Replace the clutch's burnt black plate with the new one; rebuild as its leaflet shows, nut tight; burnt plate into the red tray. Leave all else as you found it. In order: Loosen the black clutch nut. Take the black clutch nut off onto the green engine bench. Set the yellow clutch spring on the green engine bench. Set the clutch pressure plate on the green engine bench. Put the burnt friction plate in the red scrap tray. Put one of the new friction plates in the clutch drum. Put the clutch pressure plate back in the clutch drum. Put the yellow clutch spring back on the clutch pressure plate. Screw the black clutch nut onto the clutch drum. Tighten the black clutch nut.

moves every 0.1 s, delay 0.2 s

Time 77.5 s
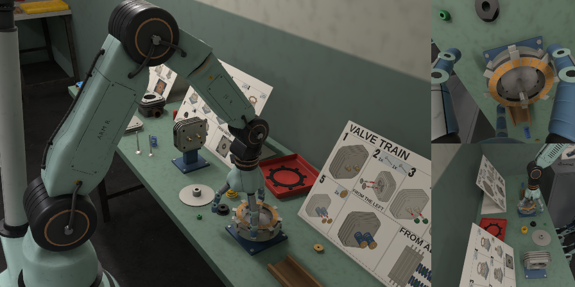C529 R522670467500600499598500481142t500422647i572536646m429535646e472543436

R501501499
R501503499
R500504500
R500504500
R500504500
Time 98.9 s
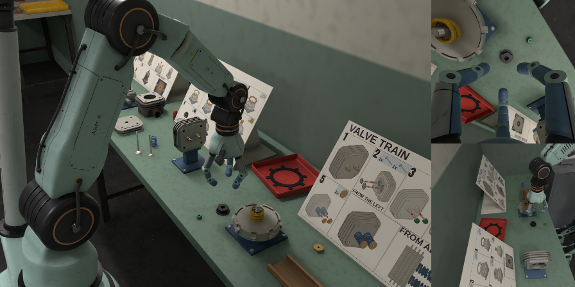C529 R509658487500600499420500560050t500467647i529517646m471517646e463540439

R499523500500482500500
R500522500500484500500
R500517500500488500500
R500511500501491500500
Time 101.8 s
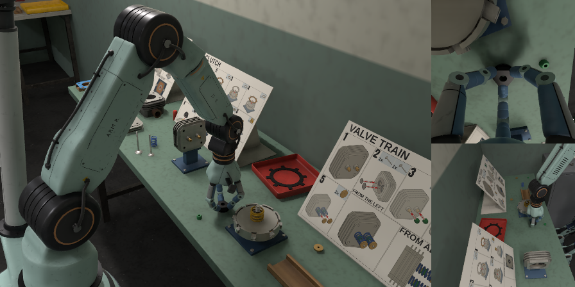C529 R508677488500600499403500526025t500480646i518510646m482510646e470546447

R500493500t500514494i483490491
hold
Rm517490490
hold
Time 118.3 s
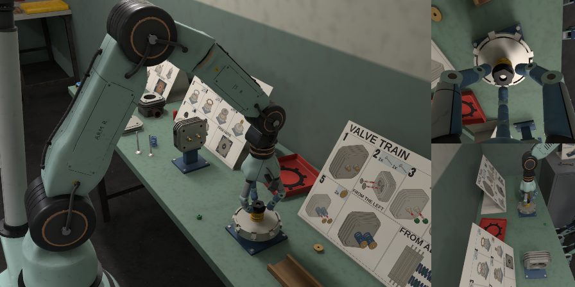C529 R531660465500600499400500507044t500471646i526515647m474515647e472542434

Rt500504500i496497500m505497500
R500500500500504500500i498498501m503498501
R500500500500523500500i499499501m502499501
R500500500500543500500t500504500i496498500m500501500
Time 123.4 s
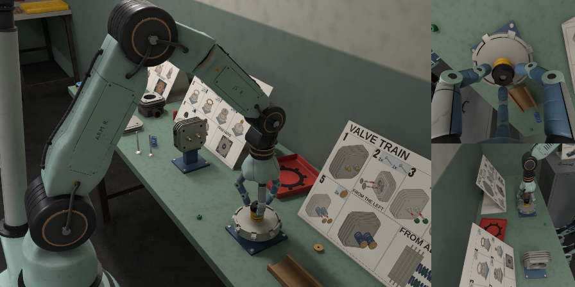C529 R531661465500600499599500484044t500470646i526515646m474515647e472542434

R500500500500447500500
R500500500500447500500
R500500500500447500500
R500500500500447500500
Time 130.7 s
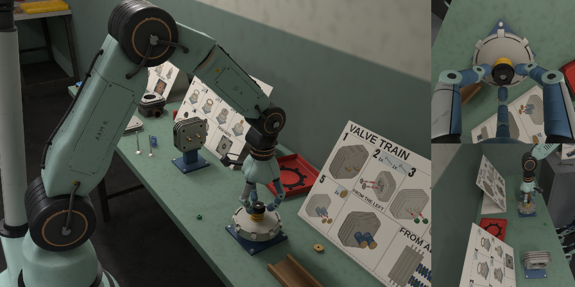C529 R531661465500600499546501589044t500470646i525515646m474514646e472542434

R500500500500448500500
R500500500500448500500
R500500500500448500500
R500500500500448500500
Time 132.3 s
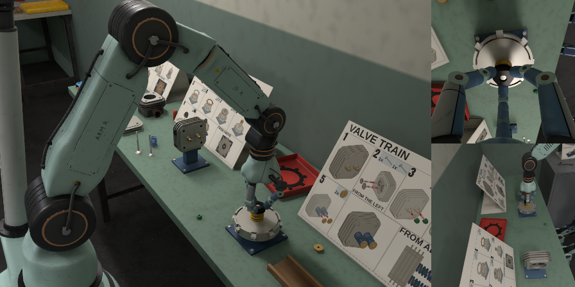C529 R531661465500600499402500520025t500480645i518509646m483511645e472542434

R500499500500555500500t500517492i477489487m521486487
R500499500500554500500t500518491i476488485m523485485
R500499500500554500500
R500499500500553500500
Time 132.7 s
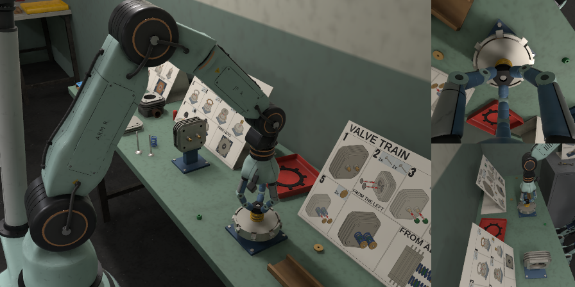C529 R531661465500600499448501586024t500480645i518509645m483510645e472542434

R500499500500554500500
R500499500500554500500
R500499500500554500500
R500499500500554500500
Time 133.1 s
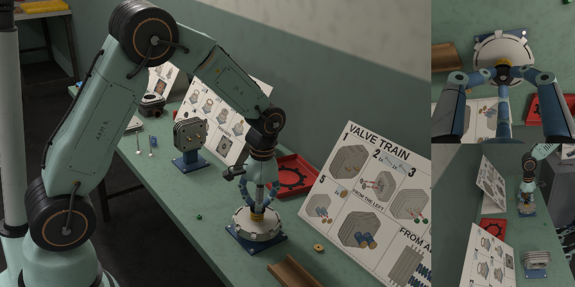C529 R531662465499600499527501596024t500480645i518509645m483510645e472543434

R500499500500554500500
R500499500500554500500
R500499500500554499500
R500499500500554499500
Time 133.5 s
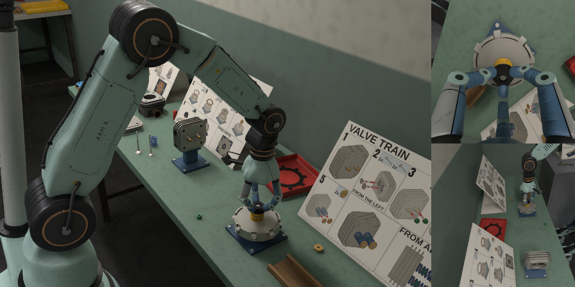C529 R531662465499600499589501547024t500480645i518509645m483510645e472543434

R500499500500553500500
R500499500500553500500
R500499500500553500500i476489486m522485486
R500499500500554500500
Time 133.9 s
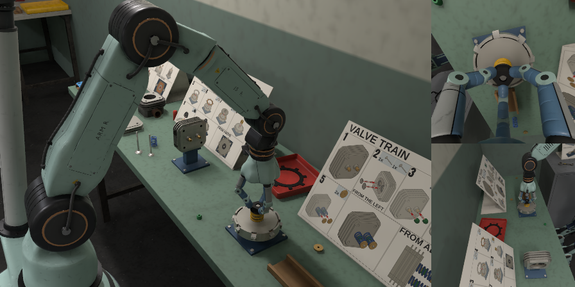C529 R531662465499600499594500467024t500480645i518509645m483510645e472543434

R500499500500555499500
R500499500500554499500
R500499500500554500500
R500499500500554500500
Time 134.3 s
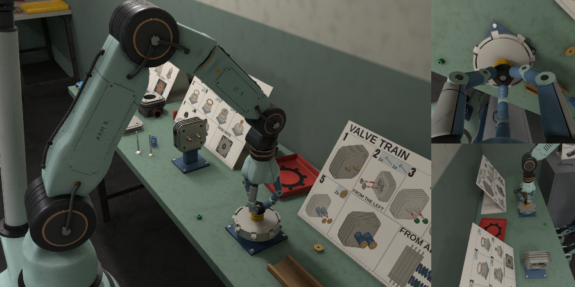C529 R531662465500600499530499405024t500480645i518509645m483510645e472542434

R500499500500553500500
R500499500500550500500
R501499499500532500500m520483486
R501499499500512500500i473492485m519482486
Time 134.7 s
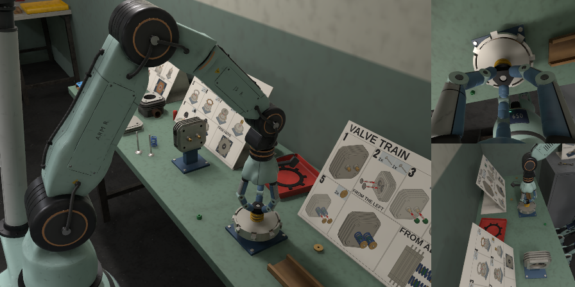C529 R531662465499600499462499408024t500480645i519508645m484512645e472543434

hold
hold
R500500500i473493485m518480486
hold
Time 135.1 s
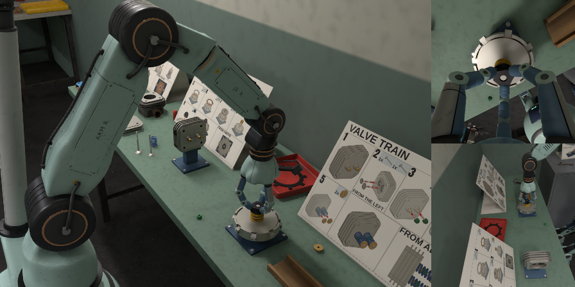C529 R531662465500600499445499416024t500480645i519507645m485512645e472543434

hold
Rt500518490i472494485
Rt500516492i476494487m516483488
R501500499500499500500t500507497i489498496m507492496
R501499499500498500500t500499500i501500500m499500500
R501499499500494500500t500497500i502501500m498501500
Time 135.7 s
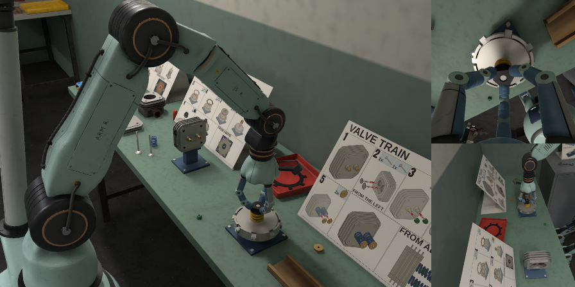C529 R531662465500600499446499416025t500480645i519508645m484512645e472543434

R501500499500488500500t500496500i504502500m497502500
R500500500500475500500t500493500i506505500m493503500
R500500500500462500500t500493501i505505501m492503501
R500500500500455500500t500496501i503504501m494502501
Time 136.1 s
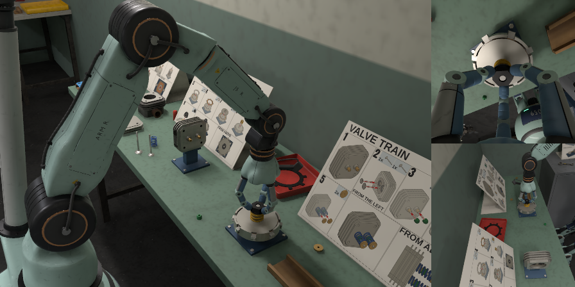C529 R531662465500600499466499406034t500475646i523510646m480514646e472542434

R500500500500454500500t500498501i501503501
R500500500500454500500m499500500
R500500500500454500500
R500500500500454500500
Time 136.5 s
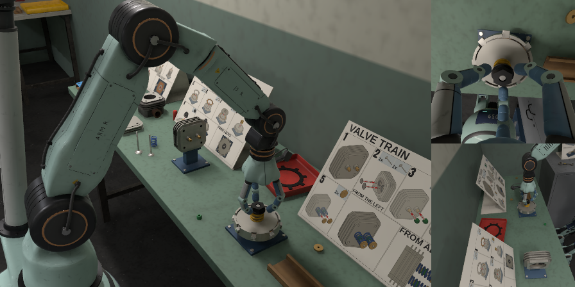C529 R531662465500600499534499406044t500470647i526515647m474515647e472542434

R500500500500454500500
R500500500500454500500
R500500500500454500500
R500500500500453500500
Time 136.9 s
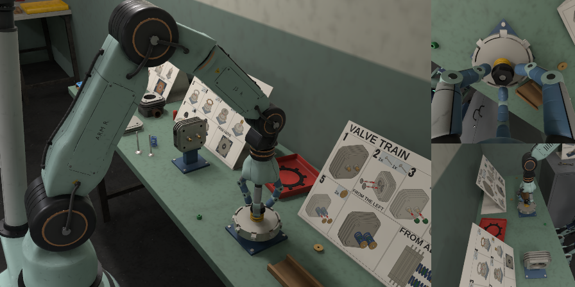C529 R531662465500600499586500450044t500470647i525515647m474515647e472542434

R500500500500455500500t500504500i497498500m503498500
R500500500500468500500t500513500i489494500m510494500
R500500500500486500500m510494500
R500500500500496500500t500503499i496498499m504498499
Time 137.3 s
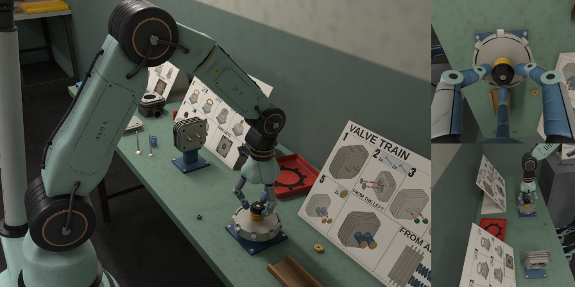C529 R531662465500600500599500511031t500477647i520512647m479512647e472542434

Rt500510494i487492492m513493493
Rt500519489i477486484m522487485
Rm521488487
Rt500521489i474484482m524487485
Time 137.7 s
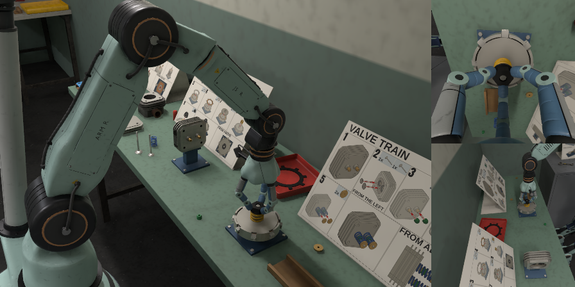C529 R531662465500600500599500513025t500480646i518511646m483510645e472542434

hold
Rm524486485
Ri473483482
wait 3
R500498499499513501500
R500498499499526501500
R500499500499531500500
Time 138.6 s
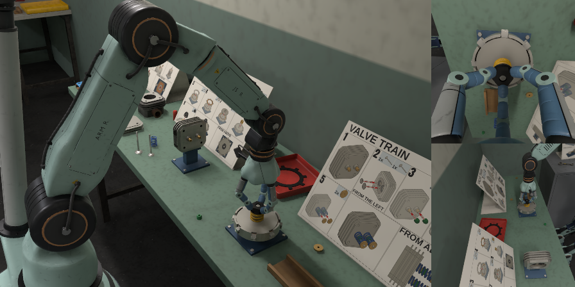C529 R531662465500600500600500505025t500480646i519510646m484511645e472542434

R500499501500531500500t500524487i466486477m523482483
R500499502500531500500t500527484i461486472m523478480
R500498502499532500500t500530482i458485468m526476476
R501498501499532500500
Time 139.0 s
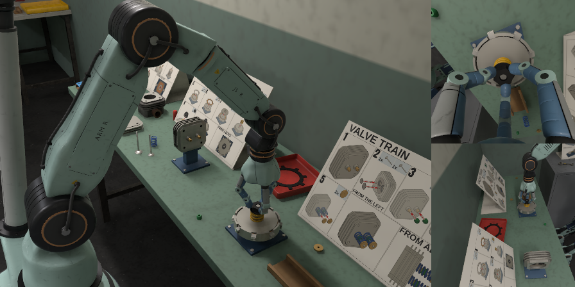C529 R531662465500600500592500460025t500480646i522506647m487513645e472542434

R501498501500532500500m525475476
R501498501500532500500t501529482
R501498501499530501500t501529482i457486467m525474476
R502498501499521501500
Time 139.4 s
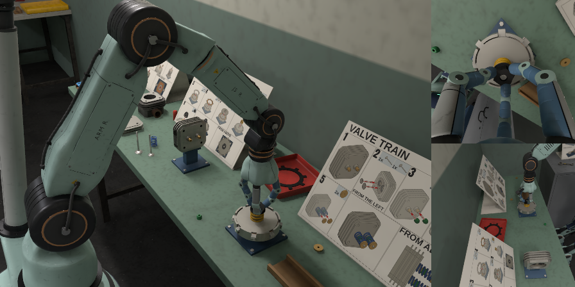C529 R530662465500600500564500423025t500480646i522506647m487513645e472542434

R502498501500511500500t501529482i457487467m524473476
R502498501500506500500
R502498501500505501500
R502498501499506501500t501529482i456488467m523471476
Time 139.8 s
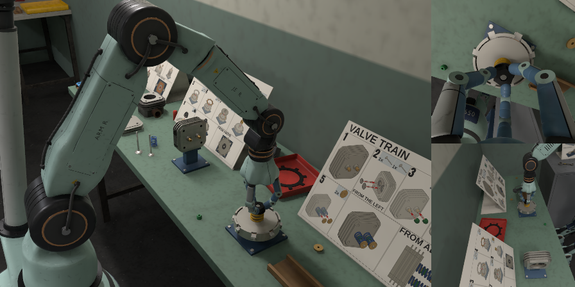C529 R530662465501600500548500412025t500480645i522506647m487513645e472542434

R502498501499506501500t501529483i456489467
R502498500500505500500t501529483
R502498500500505500500t501529483m523470476
R502498500500506501500t502529482i456489466
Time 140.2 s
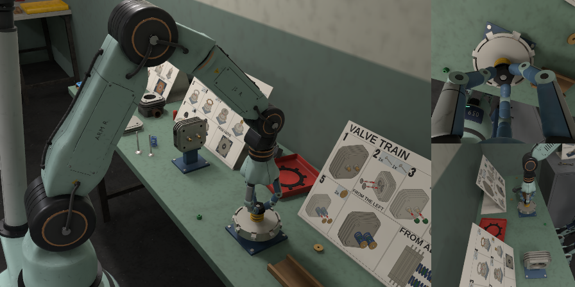C529 R530662465500600499543499410025t500480646i521507647m487512645e472542434

R502498500500506501500t502529482
R502498500500505500500t502529482i455490466m522469475
R502498500500505500500t502529482
R502498500500506501500t502529482
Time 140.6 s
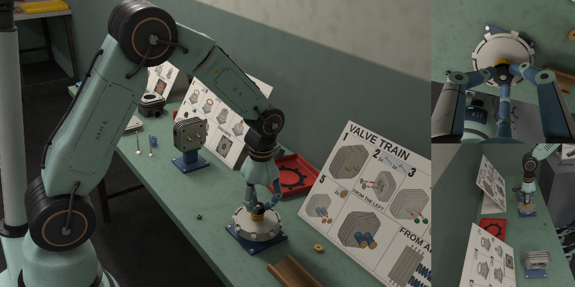C529 R530662465500600500538500407025t500480645i521507646m486512645e472542434

R502498500500506501500t502529482m522469475
R501498500500505500500t502529482m522468475
R501498500500505500500t502529482i455490466
R502498500499506501500t502529482
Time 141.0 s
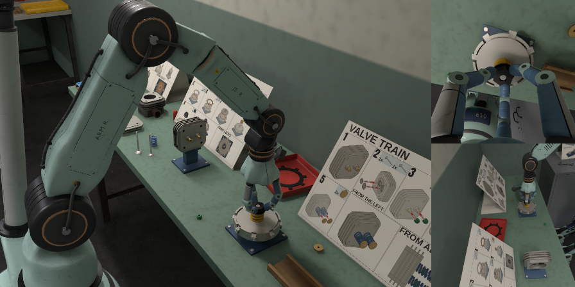C529 R530662465500600500532500405024t500480645i520508646m486512645e472542434

R502498500499506501500t502529482
R501498500500506500500t502529483i455490466m521467475
R501498500500506500500t502529483
R501498500500506501500t502529483
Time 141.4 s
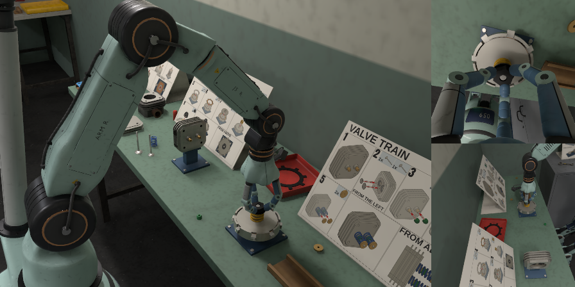C529 R530662465500600499527499404024t500480646i520508646m486512645e472542434

R501498500500506501500t502529483i455491466
R501498500500506500500t502529482i455491465
R501498500500506500500t503529482m521466474
R501498500500505501500t503529482
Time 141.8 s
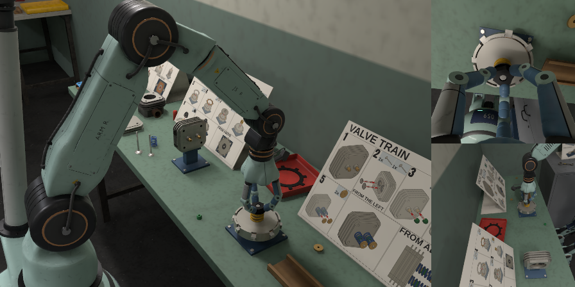C529 R530662465500600499521499402024t500480646i520509646m486511645e472542434

R501498500500506501500t503529482
R501498500500506500500t503529482
R501498500500506500500t503529482m521465474
R501498500500506500500t503529482
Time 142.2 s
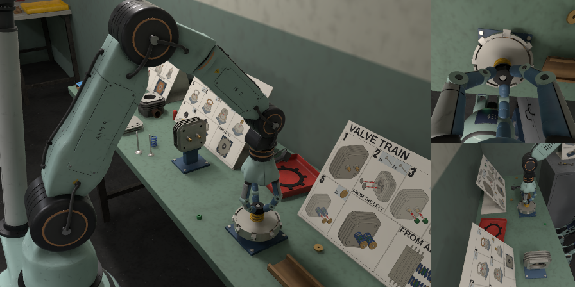C529 R531662465500600499516499401024t500480646i519509646m485511645e472542434

R500500500500499500500t503529483
Rt503529483i455491465m520465474
Rt503529482
Rt503529483i457490467m521465474
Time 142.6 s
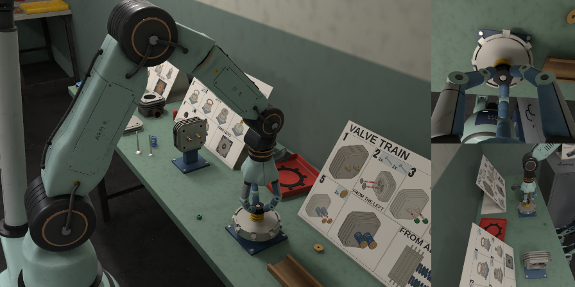C529 R531662465500600499518499402024t500480646i518510646m484511645e472542434

Rt503529483
Rt502520490i468492480m520476483
R500499500t500505498i492498497m504494498
Rt500498500i501501500m499501500
R500499500t500497500i502502500m497501500
R500496500t500494500i505504500m493503500
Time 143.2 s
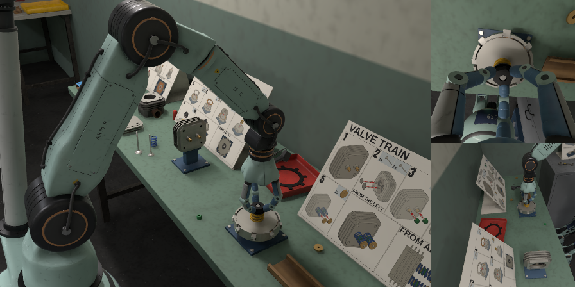C529 R530662465500600499517499401027t500478646i520509646m484512646e472542434

R500488500t500483500i513510500m483507500
R499479500500499499500t500490500i508506500m489504500
R498470499501496497500t500486500i513508500m485507500
R497467499501492494500m491504500
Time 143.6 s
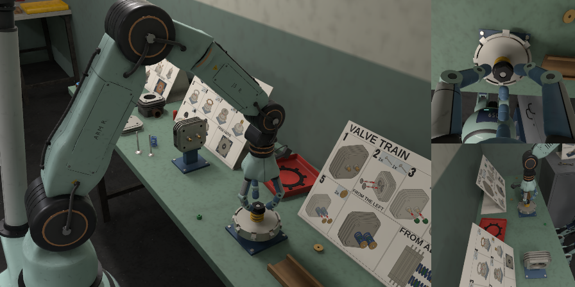C529 R530655465502600499518499402054t500464646i530517646m471517646e469540433

R496474498502489491500
R496481498502487490500
R496484498502486489500m499501501
R496484498502486489500
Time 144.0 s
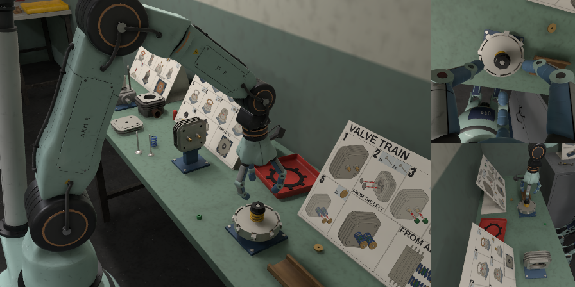C529 R529645464513599503532499405070t500457646i537521646m463521646e458535427

R496484498502487489500
R496484498502487489500
R497485498502487490500
R497487498502489491500
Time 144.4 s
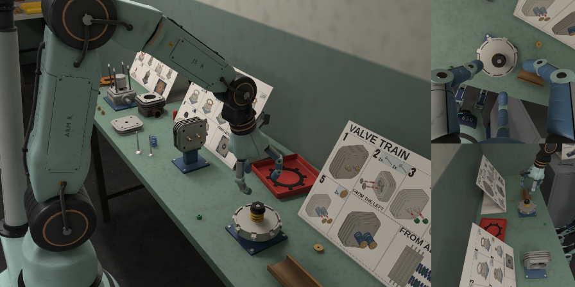C529 R528638464528595511550495414070t500457646i537521646m463522647e447531420

R498490499502491493500
R498494499501494496500
hold
R500499500
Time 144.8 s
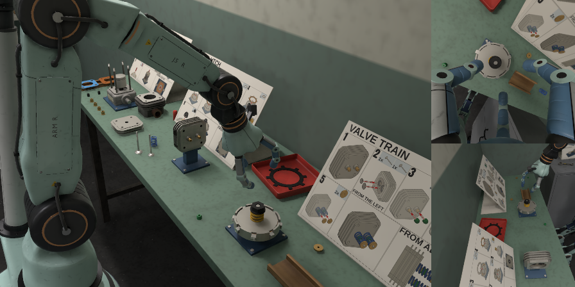C529 R527633463536592518562491422070t500457646i537521646m463522647e440529417

hold
hold
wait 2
R500501500
hold
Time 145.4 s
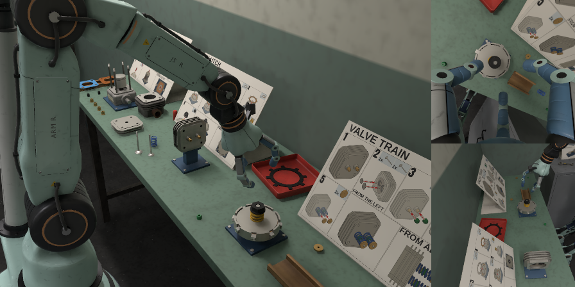C529 R527633463536592518561492422070t500457646i537521646m463522647e440529417

hold
hold
hold
hold
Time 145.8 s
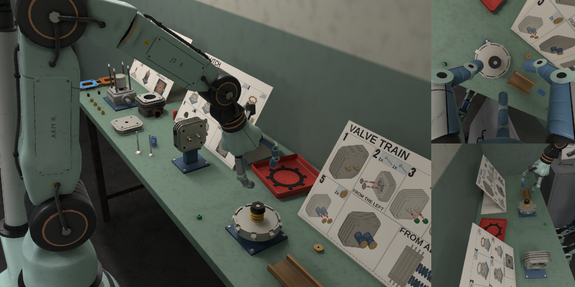C529 R527633463536592518561492422070t500457646i537521646m463522647e440529417

hold
hold
hold
hold
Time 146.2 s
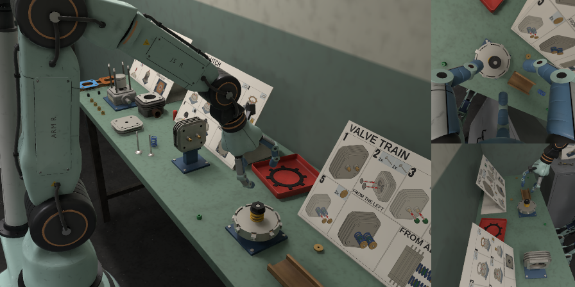C529 R527633463536592518561492422070t500457646i537521646m463522647e440529417

hold
hold
hold
hold
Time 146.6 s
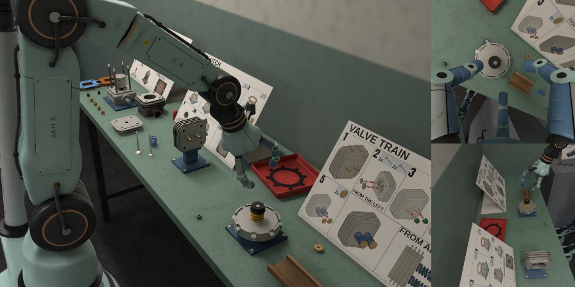C529 R527633463536592518561492422070t500457646i537521646m463522647e440529417

done
